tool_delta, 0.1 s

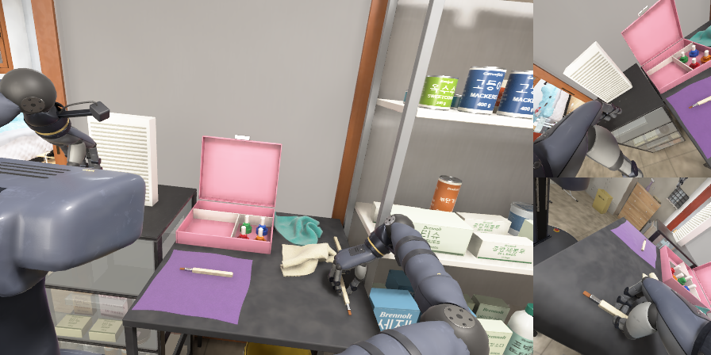R 260 530 653, 0 100 0, -100 0 7, 7, tips 15 34 124, 24 57 125, 7 57 125, -9 41 59, -21 39 54. L -379 258 611, 0 100 0, 7 0 -100, 96, tips 15 12 123, 21 -106 124, 4 -106 125, -13 -107 122, -28 -104 102. Base. Camera 545, 3 33 94, 100 -9 0

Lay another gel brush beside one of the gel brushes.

R499501489500500500493t502514496i499493497m499493497r499501498l500501499 L500500500
